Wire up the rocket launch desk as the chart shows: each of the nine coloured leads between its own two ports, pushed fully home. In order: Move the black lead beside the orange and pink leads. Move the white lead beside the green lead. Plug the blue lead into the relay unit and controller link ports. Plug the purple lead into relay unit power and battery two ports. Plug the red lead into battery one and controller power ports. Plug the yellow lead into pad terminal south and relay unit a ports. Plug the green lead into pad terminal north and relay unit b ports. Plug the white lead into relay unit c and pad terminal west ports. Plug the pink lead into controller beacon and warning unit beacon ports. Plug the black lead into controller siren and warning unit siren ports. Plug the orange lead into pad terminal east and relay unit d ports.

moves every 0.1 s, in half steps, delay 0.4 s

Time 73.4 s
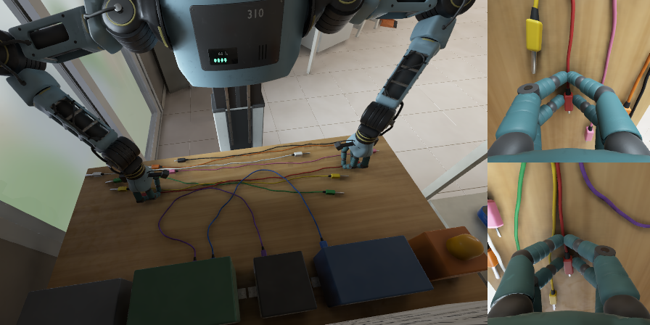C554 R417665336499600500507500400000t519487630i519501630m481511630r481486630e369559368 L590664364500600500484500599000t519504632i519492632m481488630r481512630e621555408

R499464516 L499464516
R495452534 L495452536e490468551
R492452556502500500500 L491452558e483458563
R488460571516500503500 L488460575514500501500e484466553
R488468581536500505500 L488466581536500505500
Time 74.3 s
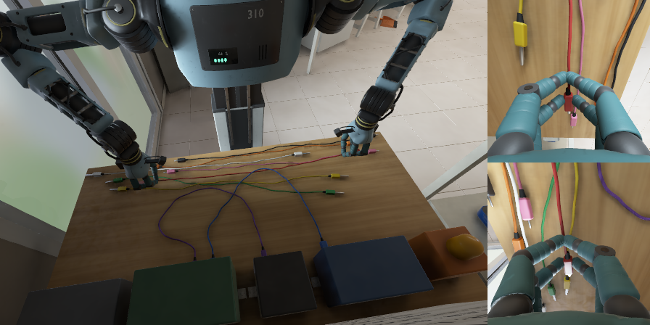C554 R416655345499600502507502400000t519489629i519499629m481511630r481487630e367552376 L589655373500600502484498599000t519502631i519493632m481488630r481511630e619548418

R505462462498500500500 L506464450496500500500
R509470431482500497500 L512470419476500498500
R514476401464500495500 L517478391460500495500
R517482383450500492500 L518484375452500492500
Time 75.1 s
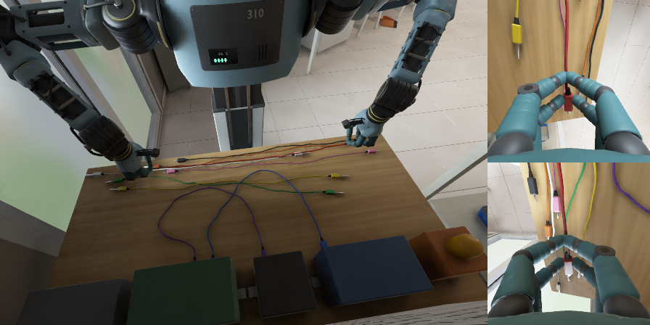C554 R416642344497598521507521402000t519489629i519499629m481511630r481487630e367552376 L589642369498598518484482597000t519502631i519493632m481488630r481511630e619547418

R538500369496494500500e538534397 L509500358496508500500
R563502385496488500500 L492502369496520500500e491536385
R595504413496474500500 L472506393496536500500e484532396
R623506447498458500500 L460508421498548498500e481526412
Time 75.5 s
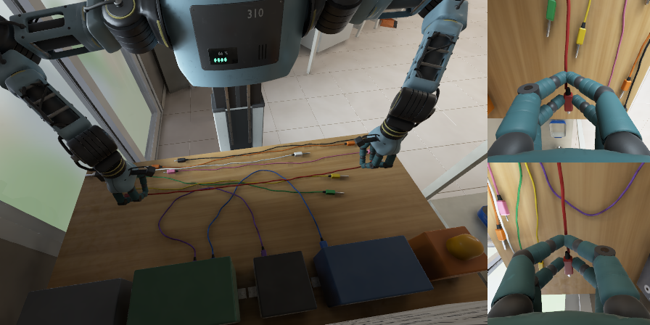C554 R419640320500600501507501400000t519490629i519499629m481511630r481487630e369556367 L593640344500600501484499599000t519502631i519493632m481488630r481511630e621553407

R638508483498444500500 L454510452498558498500e483520436
R642508511498436500500 L451508480498564500500
R636506527498430498500 L452508498498566500500
R630504532498428498500 L456506505498566500500
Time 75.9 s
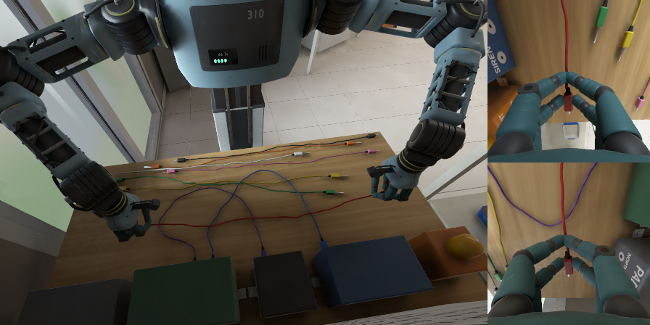C554 R430641298500600501514501401000t519490629i519499629m481511630r481487630e377562348 L592641320499600501495499600000t519502631i519493632m481488630r481511630e620560387

R622506530500426498500 L459508505498564500500
R618508527500426498500 L460508503498564502500
R616508527500426498500e592512453 L460508501500564502500
R618506527500426498500 L462508501500566500500
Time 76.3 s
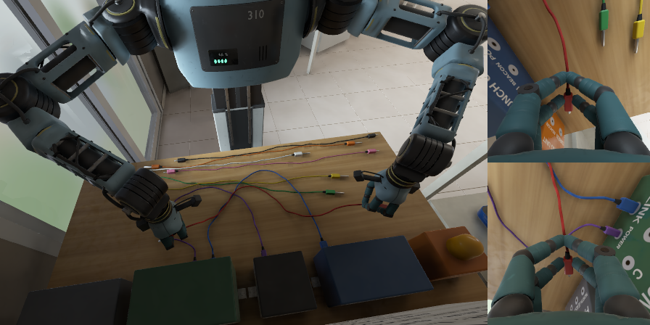C554 R454643296499600501550501413000t519490629i519499629m481511630r481487630e391568333 L584643314500600501532499595000t519502631i519493632m481488630r481511630e618563378

R620504526498428498500 L462508499500566500500
R624506526498430500500 L460510497500564500500
R628508524498434500500 L456512495500564500500
R631510522500438498500 L453516490500564500500
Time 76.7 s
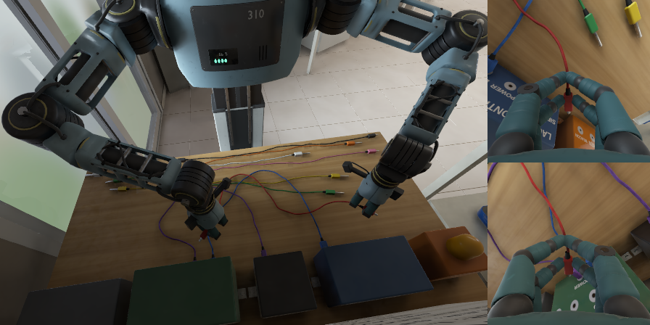C554 R474644301500600501581501441000t519490629i519499629m481511630r481487630e406571324 L577644314500600500563500577000t519502631i519493632m481488630r481511630e616565375

R618524503500450498500 L454526478500554500500e474514454
R598542480500466498500 L457538462500538500500e464518445
R567550463498480498500 L469540455498520500500
R537546459 L481536460
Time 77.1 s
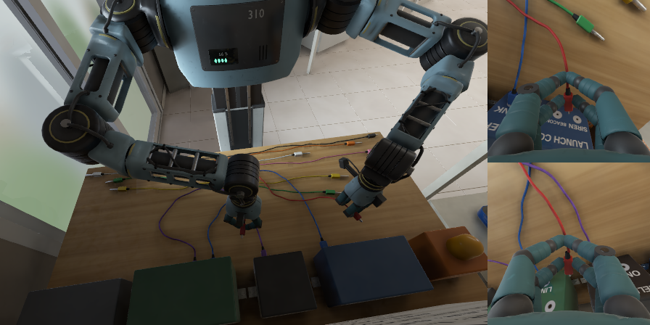C554 R499646305499600500599501487000t519490629i519499629m481511630r481487630e426573318 L569647314500600500591500541000t519502631i519493632m481488630r481511630e614567371

R514532469 L492524475498502500500
hold
R496504496498502498500
L498498502
